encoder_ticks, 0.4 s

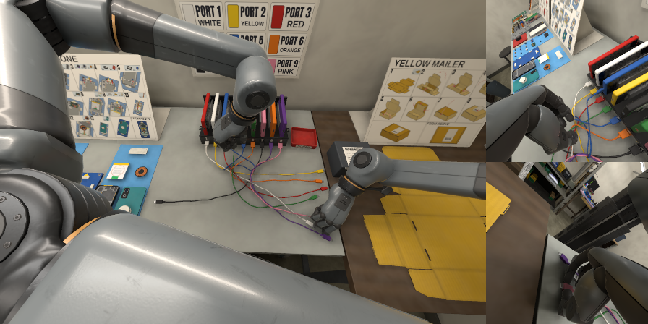R joints 84 66 -123 104 -44 60 26, 339 -160 1, 1 24 -97, -98 18 4, 1, tips 17 33 108, 25 58 109, 6 44 75, -13 40 66. L joints 98 66 -97 116 -87 90 0, 432 145 157, 23 -25 -94, 31 -90 31, 16, tips 17 -31 124, 25 -63 125, 6 -63 124, -13 -40 66. Torso joints 636. Base. Head 18 58. Camera 116 22 577, 51 17 -84, 31 -95 0
3001,2795,651,3228,1547,2734,2349,1,17,33,108,25,58,109,6,44,75,-13,40,66,3160,2798,944,3369,1062,3067,2046,16,17,-31,124,25,-63,125,6,-63,124,-13,-40,66,636,0,0,2048,2255,2703

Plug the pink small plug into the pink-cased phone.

3000,2794,651,3227,1546,2732,2348,0,18,41,103,24,50,104,6,44,72,-13,40,64,3108,2890,1005,3522,1037,2867,2178,16,17,-31,124,25,-64,125,6,-63,125,-13,-40,66,636,0,0,2048,2256,2703
